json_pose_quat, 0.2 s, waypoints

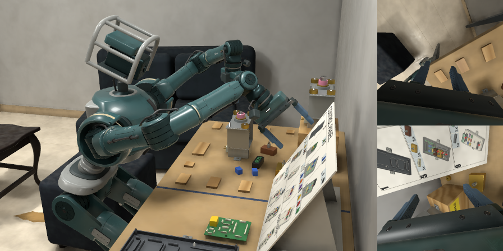R 648 -156 152, 72 -1 -69, -69 2 -72, 110. L 378 290 100, -1 1 -100, 70 -71 -1, 49. Base. Camera 686 -1379 649, -27 89 -37, 96 28 -3
{"right": {"position": [0.648, -0.156, 0.152], "rotation": [0.278, -0.643, 0.657, -0.278], "gripper": 0.110}, "left": {"position": [0.378, 0.290, 0.100], "rotation": [0.006, -0.926, -0.378, 0.002], "gripper": 0.049}, "base": [0.000, 0.000, 0.000]}

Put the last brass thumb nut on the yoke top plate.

{"right": {"position": [0.658, -0.154, 0.142], "rotation": [0.276, -0.638, 0.662, -0.280]}}
